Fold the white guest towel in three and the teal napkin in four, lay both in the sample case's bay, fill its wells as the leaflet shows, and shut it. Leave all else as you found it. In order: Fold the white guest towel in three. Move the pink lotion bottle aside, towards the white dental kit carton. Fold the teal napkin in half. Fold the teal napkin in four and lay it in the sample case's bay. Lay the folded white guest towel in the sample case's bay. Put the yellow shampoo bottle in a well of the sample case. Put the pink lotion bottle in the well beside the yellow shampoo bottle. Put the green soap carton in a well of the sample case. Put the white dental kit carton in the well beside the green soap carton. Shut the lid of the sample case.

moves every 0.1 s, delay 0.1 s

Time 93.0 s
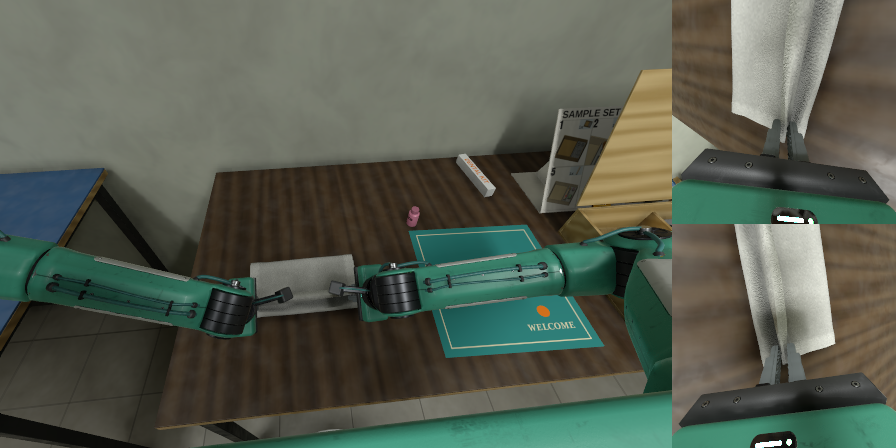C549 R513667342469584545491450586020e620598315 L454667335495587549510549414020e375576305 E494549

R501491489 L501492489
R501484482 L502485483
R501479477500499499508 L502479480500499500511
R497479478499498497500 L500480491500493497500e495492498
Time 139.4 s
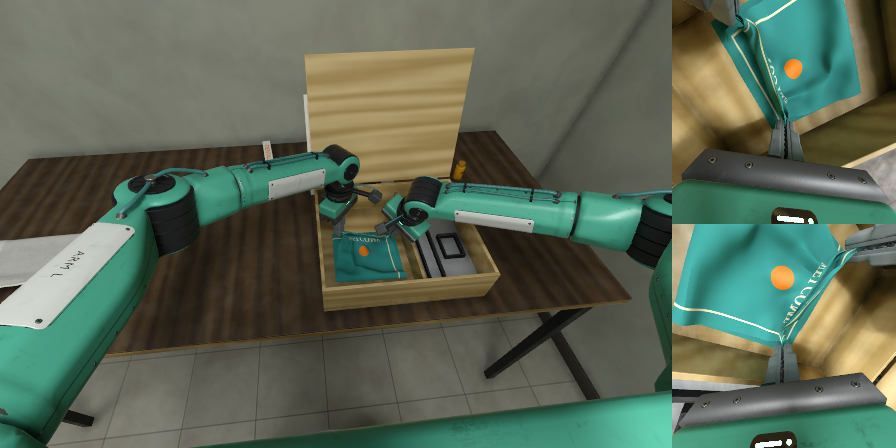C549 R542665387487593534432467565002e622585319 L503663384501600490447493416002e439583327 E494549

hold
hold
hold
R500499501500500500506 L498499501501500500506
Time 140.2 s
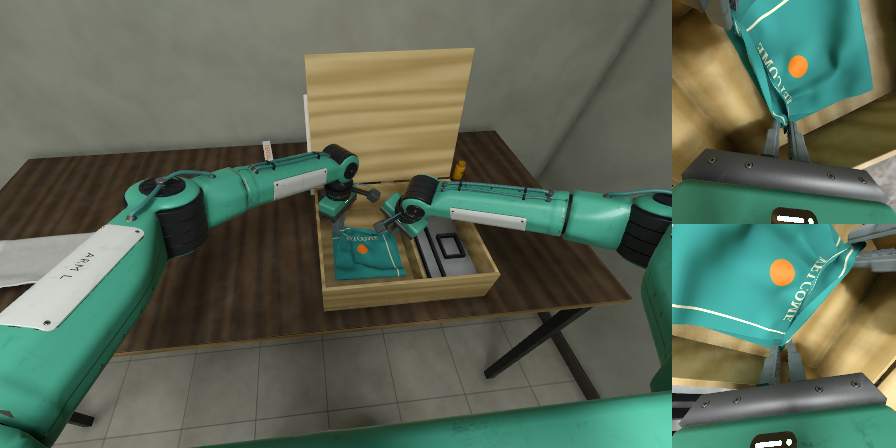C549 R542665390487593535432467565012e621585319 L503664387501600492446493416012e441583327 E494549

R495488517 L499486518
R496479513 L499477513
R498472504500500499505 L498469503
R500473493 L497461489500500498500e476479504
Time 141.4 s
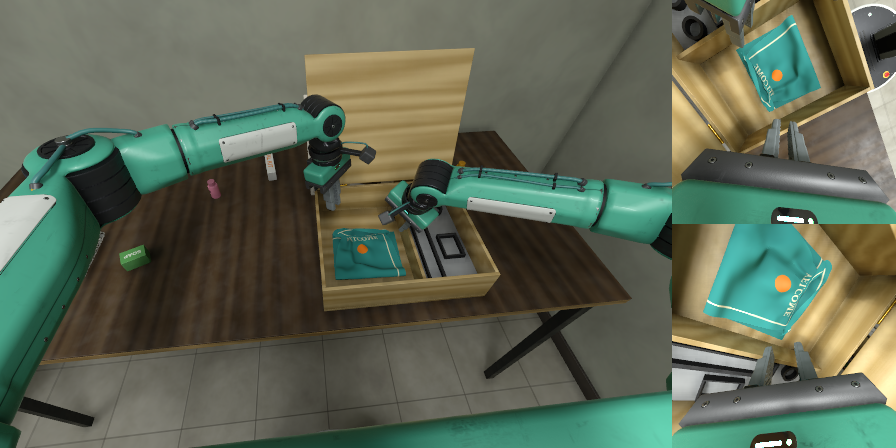C549 R543650382488593535432466565031e627578317 L500630378511599493447500415012e421567328 E494549

hold
hold
hold
R499499498
R498500498499498499504 L494499498500498500510
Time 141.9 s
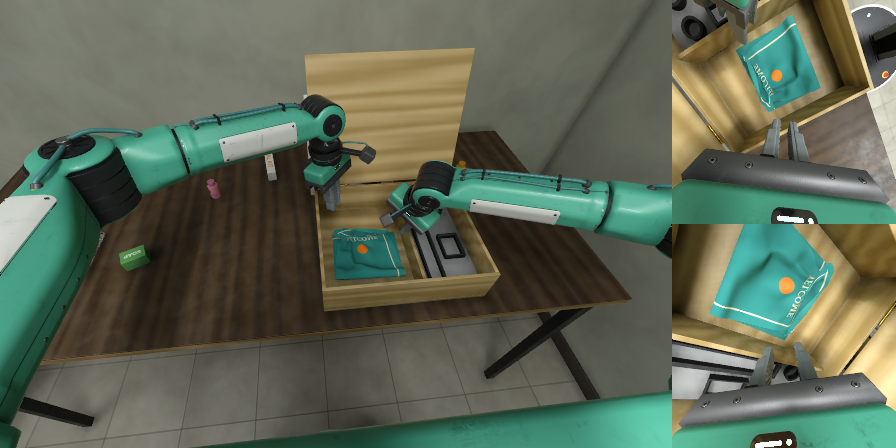C549 R543649381488593535432466565031e628578316 L500630378511599492447499415012e421567328 E494549

R496501498499495498500 L484499498500495501500
R492502498499491496512 L471499498500490502528
R489504498498487495500 L459499497499485503500
R487505497498485494509 L451499497499483503514e466498490
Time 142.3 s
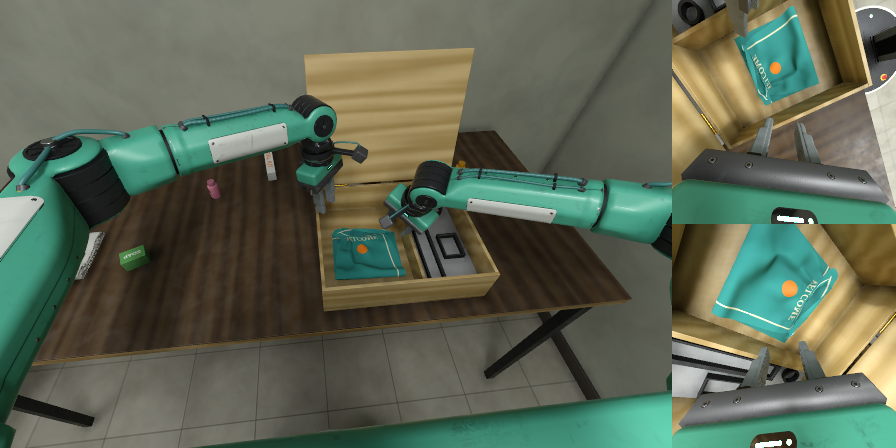C549 R541650380488594532424470558044e625578318 L491630378509599493456498410042e411567325 E494549

R486505497498484494500 L449500497499482503500e465497488
R487505497497484494509 L449501497500481503505e466497487
R487505497497484494500 L450502497500481503500e468499486
R487506497498483494510 L450503497500482503500e467499483
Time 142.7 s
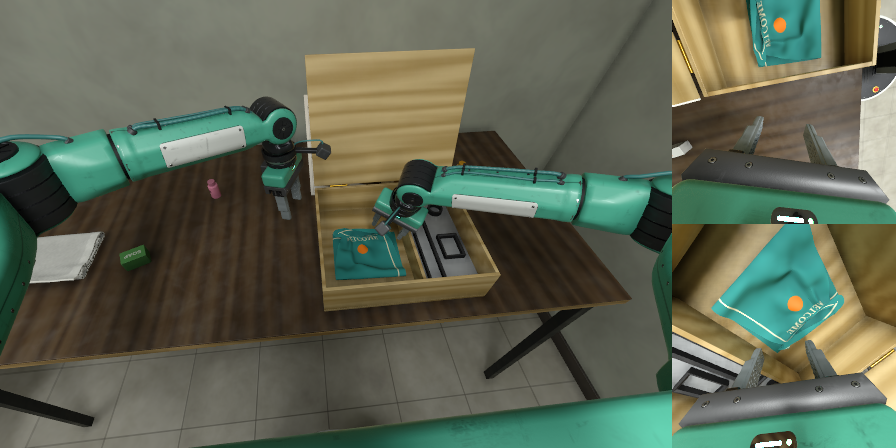C549 R536653380489596526412479542062e621577322 L473631377507600494479496402061e399566321 E494549

R487505497498483493500 L450504497501482503500e469498483
R487505497497484493509e480498513 L449505497501481503500
R487505497497484494500e480497512 L449505496501481503500
R487505497498484494510 L450505496501482503500
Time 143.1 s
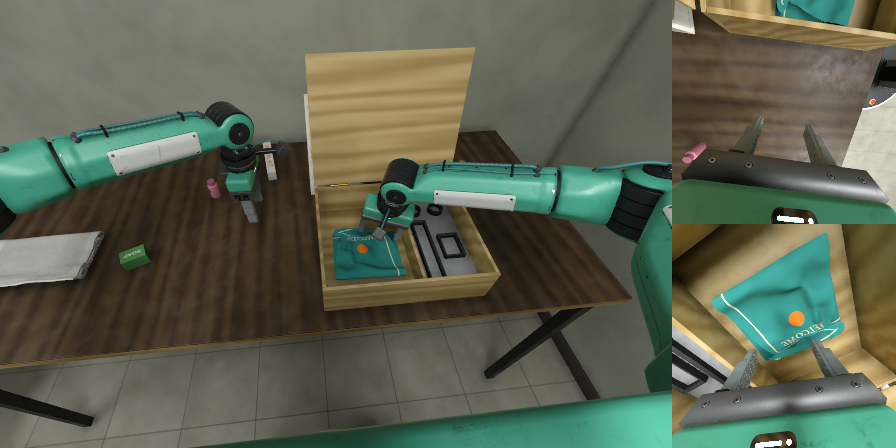C549 R531655379493598520402489519081e614576327 L451633376504600497507497400061e385564313 E494549

R488506497498484494500 L451504497501482503500
R489508501498485495504 L451504497501481503500
R491512508498489496500 L450504497501481503500
R493515512499494497500 L450505498501482503500
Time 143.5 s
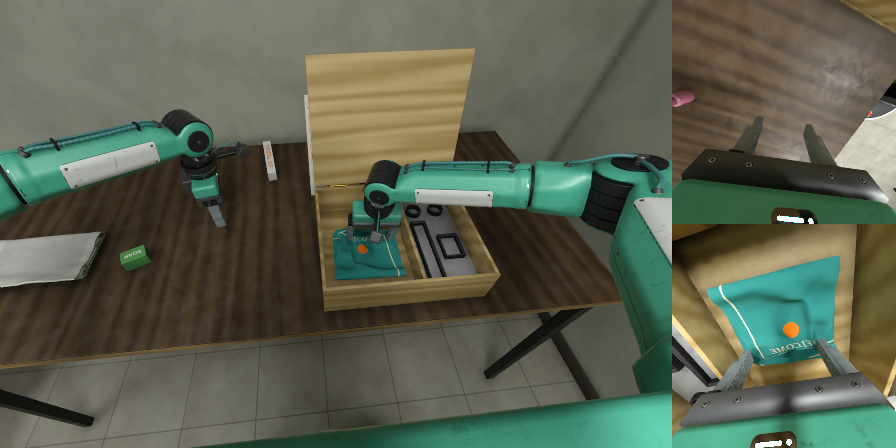C549 R526659379497599515400498496095e607577331 L430635375500600499535499406061e374565305 E494549

R496516514500497499500 L451504498501482503500e484498484
R498516515 L451504497501482503500
R500515516 L451503497501482503500
R499513515 L451504496501481503500
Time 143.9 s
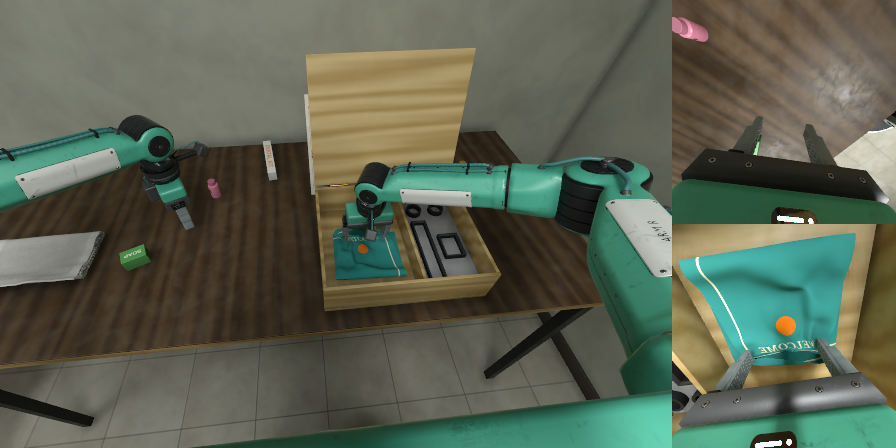C549 R524666385499599514401500489095e600580333 L408637374496600500559502419061e365564296 E494549

R499512513 L451505497501481504500
R500503508 L451505497501481504500e492500489
R500489503 L451504497502482503500e492499489
R501479495500500500500 L451504497502482503500e494501492
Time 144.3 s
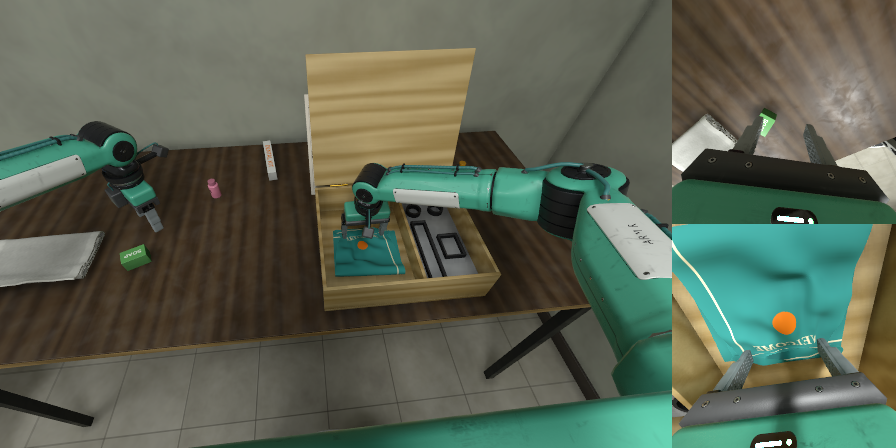C549 R523670391499599514401500490095e596583334 L387640374491600499579506439061e360565290 E494549

R503471484499500500500 L451504497501481503500
R504475471497500500500 L452505497501481503500
R505487458495500500500e516492496 L453508497502482504500
R505495450494500499504 L454512497503482504500
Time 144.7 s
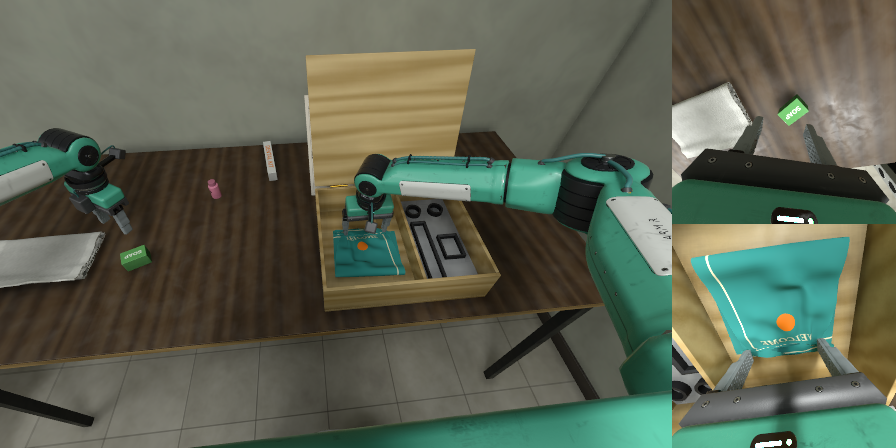C549 R524660382499599511401500490095e603577332 L363644373487599498594511467061e357567285 E494549

R506497449494500499500 L455515497503482503500e502507502
R506501452494500499500 L456517498504482503500e503507503
R505506456495500500500 L458519498504482504500e505511505
R504514468496500500500 L463518497503485503500e506513506
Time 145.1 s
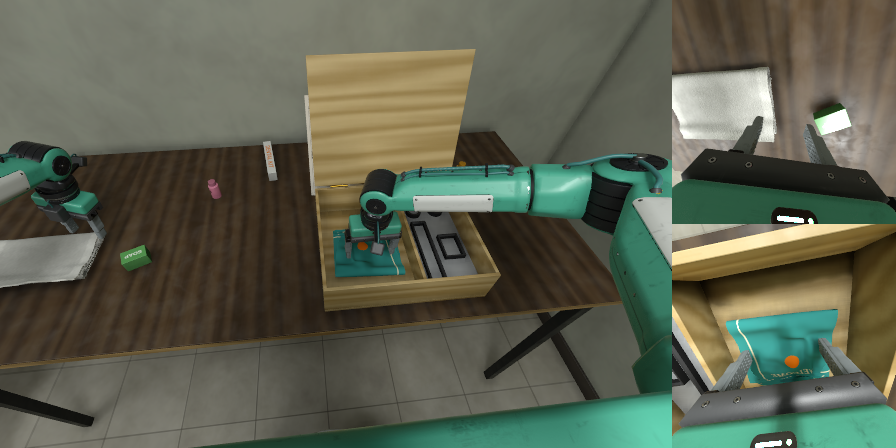C549 R526660364500600504401500490099e609577330 L345650372484599498598516491061e357569284 E494549

R503520485 L473512498503489502500e506509508
R501524494 L484507498502493502500
R501521498
R501509499
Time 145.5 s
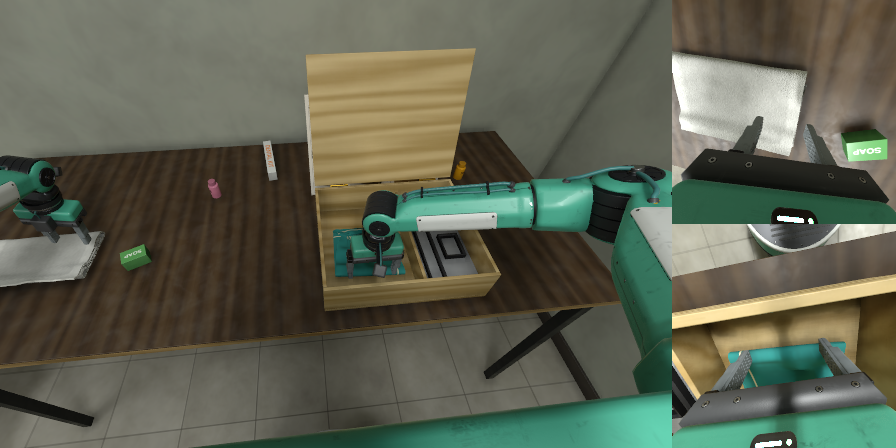C549 R526668355500600500401500490099e610581329 L332656371481598498598519509061e358573286 E494549

R501490499 L502498499500500500500
R501471499 L501498499
R501457500
R502450500500501500500
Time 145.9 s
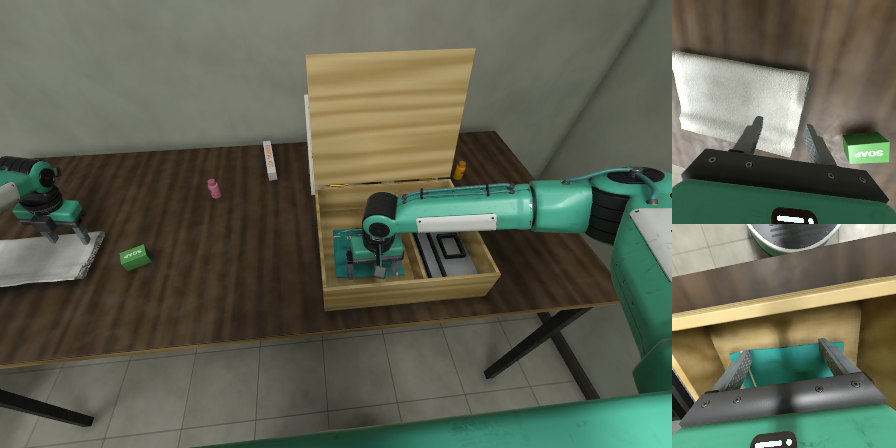C549 R526665355500600500401500490099e610580328 L332657371481598498598519510061e358573286 E494549

R503447500e507473501
R511452501499505500495e510474498
R523460504499511500500
R532471506500515500490
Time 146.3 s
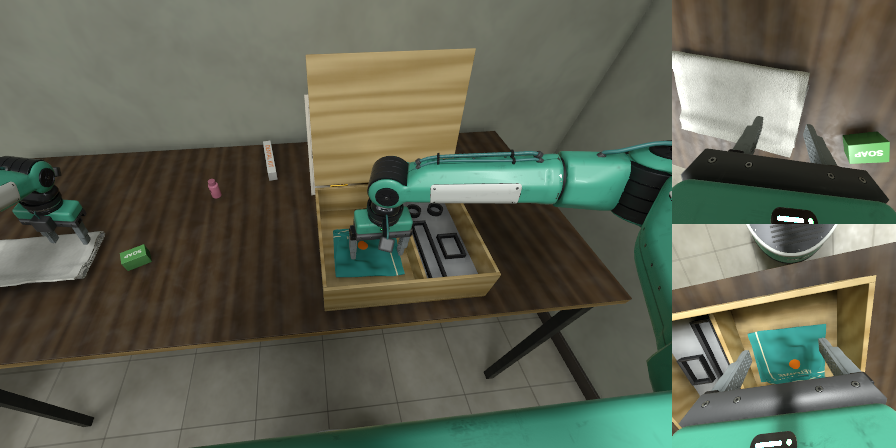C549 R528643356500600500400500493097e615569328 L332657371481598498598519510061e358573286 E494549

R537481508500517500500
R538487508500518500494
R538488508500518500500
R538488508500518500494
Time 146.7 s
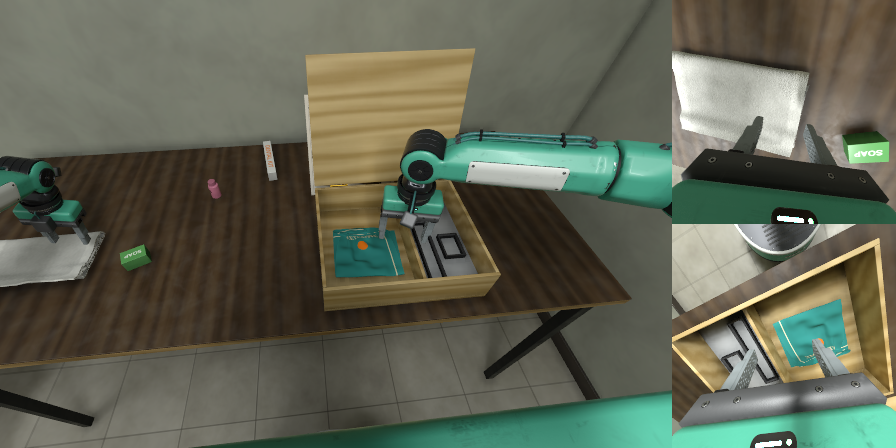C549 R542634359500600500402500518081e626564320 L332656371481598498598519510061e358573286 E494549

R538488509500518499500e520491483
R538488508500518499493
R538487508500518500500
R538488508500518500494
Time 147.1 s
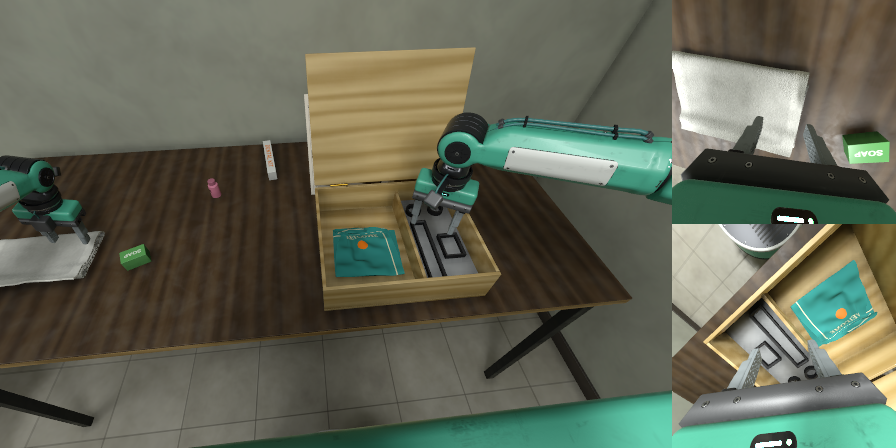C549 R559628363500600500410500543068e636561312 L332656371481598498598519510061e358572286 E494549

R537489508500518500500
R532490507500516500500
R524492505500512500500
R514495503500507499500
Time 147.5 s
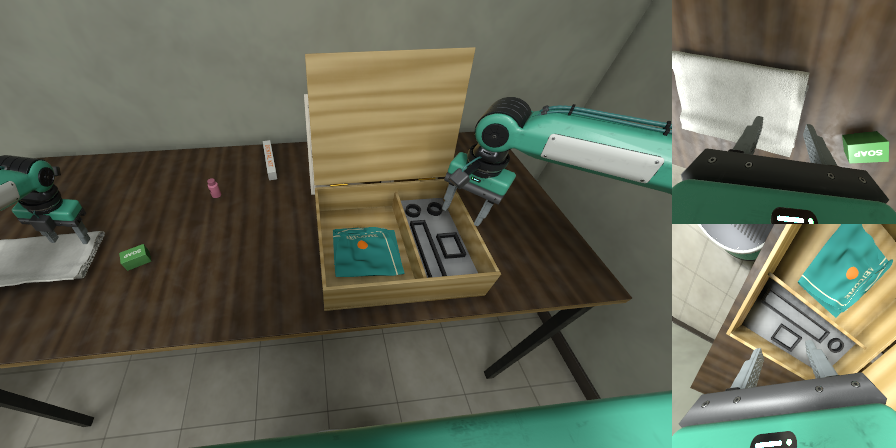C549 R575623367500600500426500567062e644560303 L332656371481598498598519510061e358572286 E494549

R506497501
R501499499500500500497
hold
R500499499
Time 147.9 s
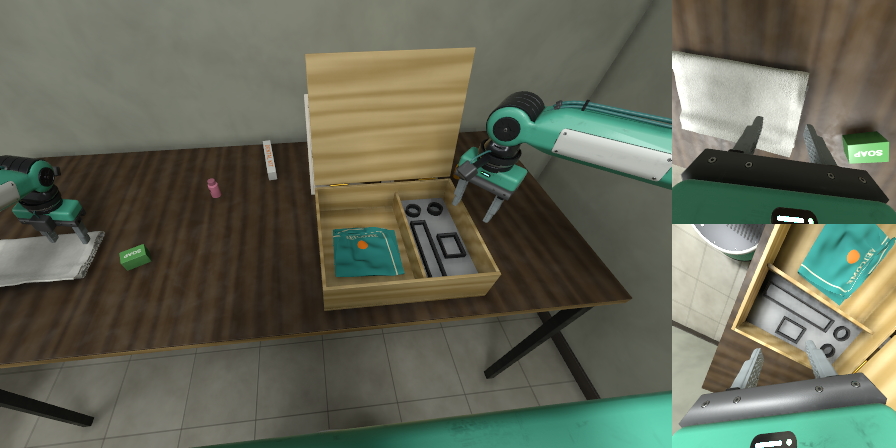C549 R578623367500600500429500570061e644559302 L332656371481598498598519510061e358572286 E494549

hold
hold
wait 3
R501500499 L502499499
hold
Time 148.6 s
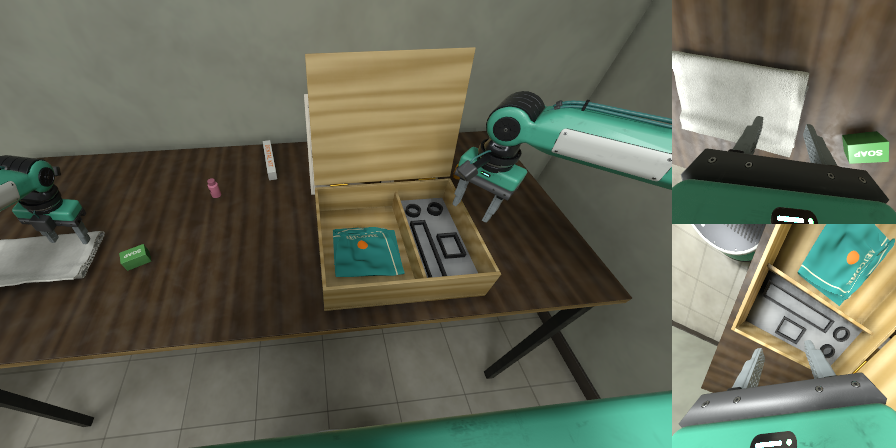C549 R578623367500600500428500570059e644559302 L332656371481598498598519510061e358572286 E494549

hold
hold
L501509498500499500500
L500520497500498500500
R501499499 L499526496500498500500
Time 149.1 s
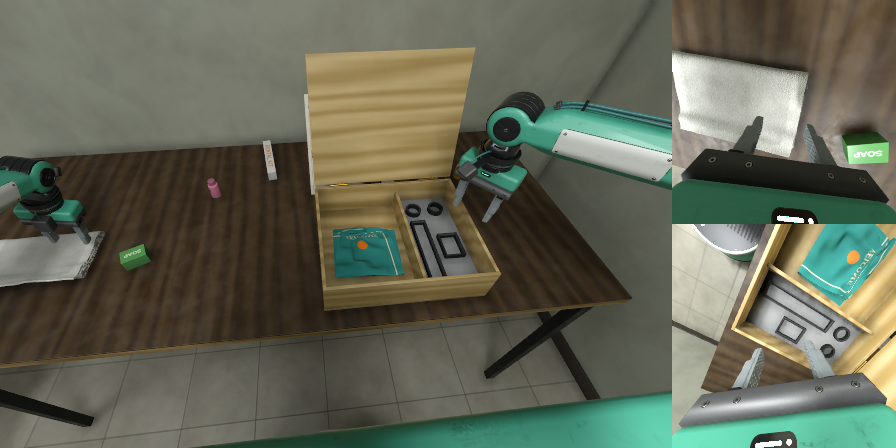C549 R578623368500600500428500570059e644559302 L332657371481598498598519510061e358573286 E494549

L499526496501498500500
L500522497
L501515498500499500485
L500507499
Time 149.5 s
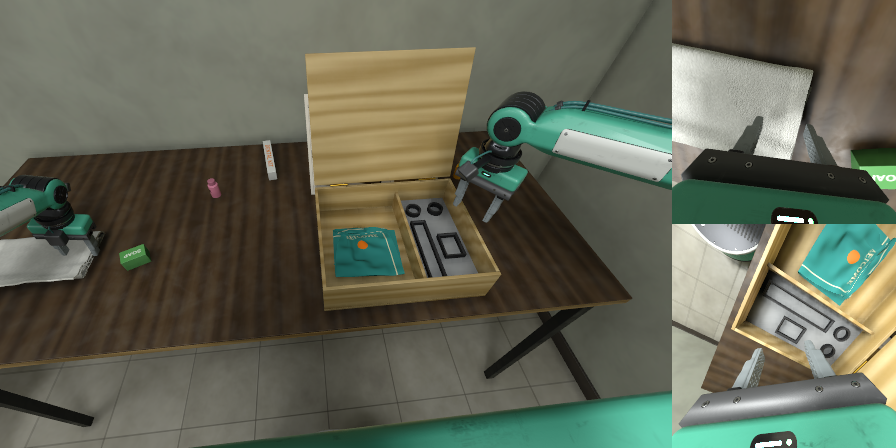C549 R578623367500600500428500570059e644559302 L332670370482598498597519513060e361580288 E494549

L500503499500500501480
hold
L501501499500499500490
L501501499500499500490
